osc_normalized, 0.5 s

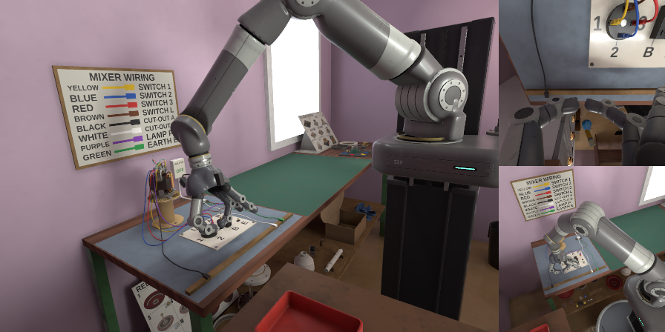R 432 -395 85, -2 21 -98, -100 -4 2, 8, tips 0 -17 158, 30 125 157, 0 15 160, -30 122 159. Base. Camera 865 135 424, -71 -66 -25, -67 74 -7

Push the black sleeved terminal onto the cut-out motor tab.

[0.472, 0.237, -0.106, 0.250, 0.022, -0.057, 0.90, 0.000, 0.000, 0.000, 0.000, 0.000, 0.000, 0.000, 0.000, 0.000, 0.000, 0.000, 0.000, 0.000, 0.000, 0.000]
